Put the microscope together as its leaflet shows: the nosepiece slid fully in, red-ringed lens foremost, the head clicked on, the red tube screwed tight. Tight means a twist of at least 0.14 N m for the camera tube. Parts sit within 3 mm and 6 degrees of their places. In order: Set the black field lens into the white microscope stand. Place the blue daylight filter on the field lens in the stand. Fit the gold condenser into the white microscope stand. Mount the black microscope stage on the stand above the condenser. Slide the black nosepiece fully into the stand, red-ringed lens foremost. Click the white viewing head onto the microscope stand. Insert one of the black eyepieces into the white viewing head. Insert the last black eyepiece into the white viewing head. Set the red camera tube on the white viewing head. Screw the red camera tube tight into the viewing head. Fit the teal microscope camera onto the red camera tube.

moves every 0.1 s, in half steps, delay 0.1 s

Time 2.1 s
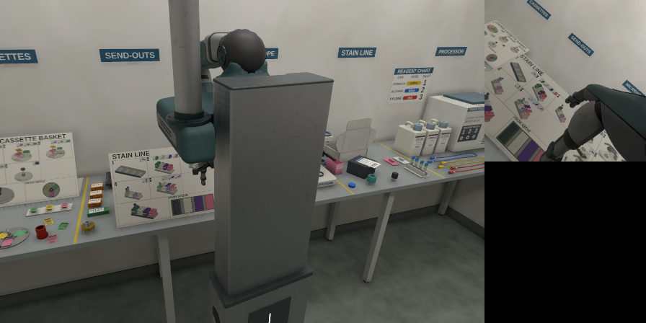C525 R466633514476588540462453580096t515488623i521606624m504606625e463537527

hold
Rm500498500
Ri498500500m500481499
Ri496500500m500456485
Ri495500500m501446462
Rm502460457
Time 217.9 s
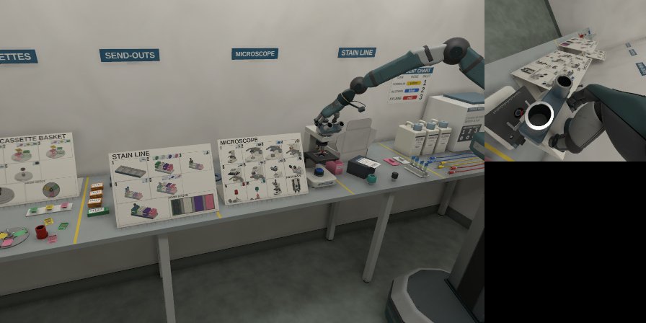C525 R607620616502587549404515478053t514513624i523580625m505580625e704527567

hold
hold
R502494496500500500500
hold
Rt504550483i498476495
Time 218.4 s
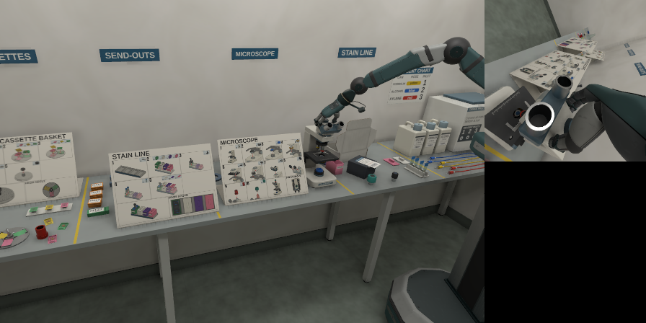C525 R607620616501587549403514478053t513512624i523579625m505580625e704527567

hold
R503496497t502532493i499485498m500486497
Rt500506500i500497500m500497500
Rt500498500i501502500m500502500
Rt501497500i501504500m500504500
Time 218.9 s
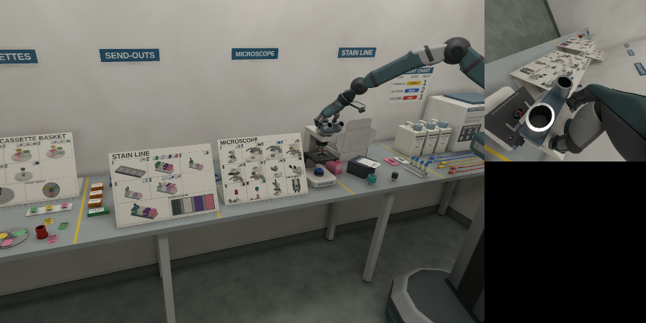C525 R607620616501587549404514478058t512508624i523580625m505581625e704527567

R503498500t502492499i500508500m500508500
R501502504t502489499i500515500m501511500
Rt502493500i500515499m501506500
R503500503t501499500i501507499m501502500
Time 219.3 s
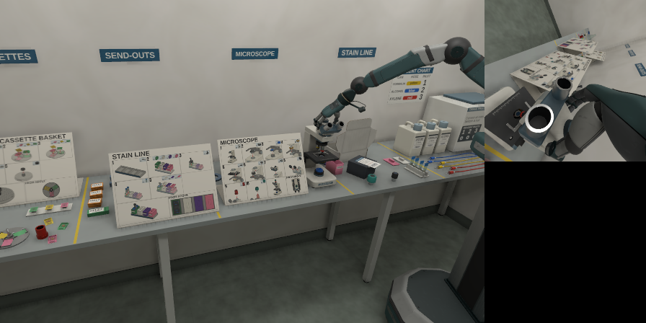C525 R607620616502587549404515478079t514499624i523595625m506591625e704527567

Rt501503501i500497500
Ri500494500
Rt500502500
Ri500498500
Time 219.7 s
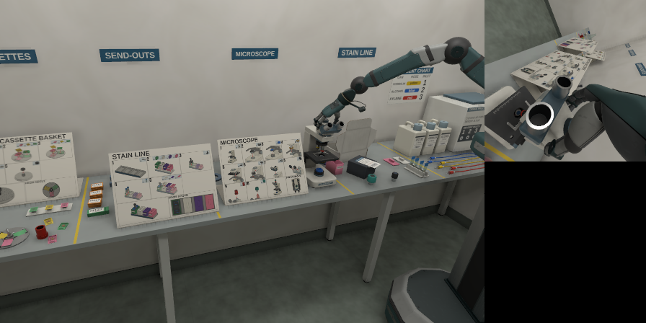C525 R607620616502587549404515478073t515503624i524591625m506591625e705527567

R499500498t500501500
hold
R499494498
R501476502500498497500
R504458505
R503448503
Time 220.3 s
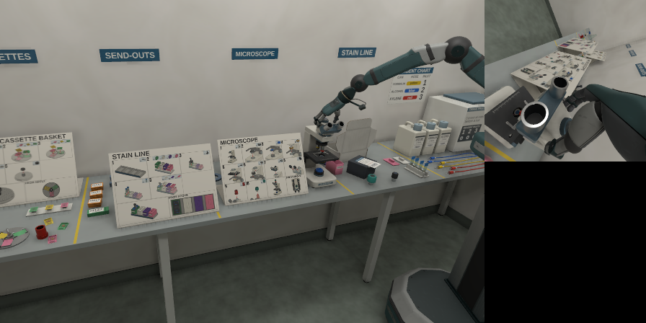C525 R608615616503587549404516477072t515503624i524591625m506591625e706526567

R501444502
R500444500
R500450500
R501462502
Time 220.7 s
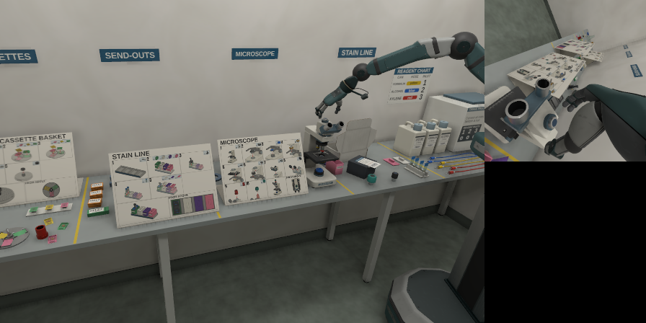C525 R608603616503587550404516477072t515503624i524591625m506591625e709522565

R501478502
R500490500
hold
hold
